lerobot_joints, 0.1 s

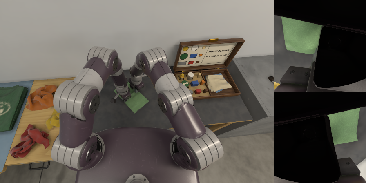R joints -25 75 -7 86 0 26 -108, 485 6 16, 0 0 -100, 74 67 0, 3. L joints -16 43 41 84 4 11 -35, 414 86 15, 2 -2 -100, -73 -68 0, 9. Torso joints 836. Base. Head 0 60. Camera 10 0 834, 49 0 -87, 0 -100 0
{"right_j1.pos": -24.6, "right_j2.pos": 74.9, "right_j3.pos": -7.2, "right_j4.pos": 85.9, "right_j5.pos": 0.4, "right_j6.pos": 26.2, "right_j7.pos": -108.1, "right_grip.pos": 4, "left_j1.pos": -15.9, "left_j2.pos": 43.1, "left_j3.pos": 40.9, "left_j4.pos": 83.9, "left_j5.pos": 4.2, "left_j6.pos": 10.6, "left_j7.pos": -35.4, "left_grip.pos": 10, "t1.pos": 835.6, "forward.pos": 0.0, "left.pos": 0.0, "turn_left.pos": 0.0, "pan.pos": 0.0, "tilt.pos": 60.2}

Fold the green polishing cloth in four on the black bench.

{"right_j1.pos": -24.5, "right_j2.pos": 74.7, "right_j3.pos": -7.1, "right_j4.pos": 86.0, "right_j5.pos": 0.9, "right_j6.pos": 26.2, "right_j7.pos": -108.7, "right_grip.pos": 0, "left_j1.pos": -16.1, "left_j2.pos": 42.8, "left_j3.pos": 40.9, "left_j4.pos": 84.2, "left_j5.pos": 4.0, "left_j6.pos": 10.5, "left_j7.pos": -35.1, "left_grip.pos": 5, "t1.pos": 835.9, "forward.pos": 0.0, "left.pos": 0.1, "turn_left.pos": 0.0, "pan.pos": 0.0, "tilt.pos": 60.2}
